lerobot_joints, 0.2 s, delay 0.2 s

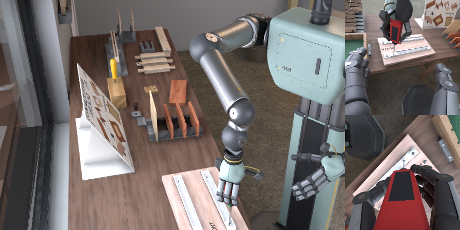R joints 101 -1 -114 75 -70 18 149, 545 39 161, -3 0 -100, 95 31 -3, 37, tips 0 -25 144, 23 24 146, 0 30 146, -23 27 146. L joints -16 47 23 138 -67 3 157, 418 186 250, 46 -75 -47, -81 -57 12, 126, tips 0 76 145, 23 -74 147, 0 -74 147, -23 -74 147. Torso joints 785. Base. Camera 1474 696 1204, -60 -59 -55, -69 72 -2
{"right_j1.pos": 101.0, "right_j2.pos": -1.2, "right_j3.pos": -113.6, "right_j4.pos": 74.9, "right_j5.pos": -70.1, "right_j6.pos": 18.4, "right_j7.pos": 148.9, "right_grip.pos": 29, "right_thumb_x.pos": 0.0, "right_thumb_y.pos": -24.7, "right_thumb_z.pos": 144.2, "right_index_x.pos": 23.0, "right_index_y.pos": 23.8, "right_index_z.pos": 146.4, "right_middle_x.pos": 0.0, "right_middle_y.pos": 29.7, "right_middle_z.pos": 146.2, "right_ring_x.pos": -23.0, "right_ring_y.pos": 27.3, "right_ring_z.pos": 146.3, "left_j1.pos": -16.3, "left_j2.pos": 47.0, "left_j3.pos": 23.3, "left_j4.pos": 138.4, "left_j5.pos": -66.7, "left_j6.pos": 2.6, "left_j7.pos": 157.2, "left_grip.pos": 100, "left_thumb_x.pos": 0.0, "left_thumb_y.pos": 75.7, "left_thumb_z.pos": 144.9, "left_index_x.pos": 23.0, "left_index_y.pos": -74.1, "left_index_z.pos": 146.5, "left_middle_x.pos": 0.0, "left_middle_y.pos": -74.1, "left_middle_z.pos": 146.5, "left_ring_x.pos": -23.0, "left_ring_y.pos": -74.1, "left_ring_z.pos": 146.5, "t1.pos": 784.7, "forward.pos": 0.0, "left.pos": 0.0, "turn_left.pos": 0.0}

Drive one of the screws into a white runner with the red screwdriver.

{"right_j1.pos": 100.1, "right_j2.pos": -1.2, "right_j3.pos": -114.0, "right_j4.pos": 74.6, "right_j5.pos": -69.6, "right_j6.pos": 18.0, "right_j7.pos": 149.1, "right_grip.pos": 17, "right_thumb_x.pos": 0.0, "right_thumb_y.pos": 5.5, "right_thumb_z.pos": 129.9, "right_index_x.pos": 23.0, "right_index_y.pos": 2.3, "right_index_z.pos": 138.7, "right_middle_x.pos": 0.0, "right_middle_y.pos": 24.6, "right_middle_z.pos": 145.7, "right_ring_x.pos": -23.0, "right_ring_y.pos": 6.5, "right_ring_z.pos": 139.6, "left_j1.pos": -16.1, "left_j2.pos": 47.1, "left_j3.pos": 23.1, "left_j4.pos": 138.3, "left_j5.pos": -66.7, "left_j6.pos": 2.6, "left_j7.pos": 157.4, "left_grip.pos": 100, "left_thumb_x.pos": 0.0, "left_thumb_y.pos": 75.8, "left_thumb_z.pos": 144.9, "left_index_x.pos": 23.0, "left_index_y.pos": -74.1, "left_index_z.pos": 146.5, "left_middle_x.pos": 0.0, "left_middle_y.pos": -74.1, "left_middle_z.pos": 146.5, "left_ring_x.pos": -23.0, "left_ring_y.pos": -74.1, "left_ring_z.pos": 146.5, "t1.pos": 784.2, "forward.pos": 0.0, "left.pos": 0.1, "turn_left.pos": 0.0}
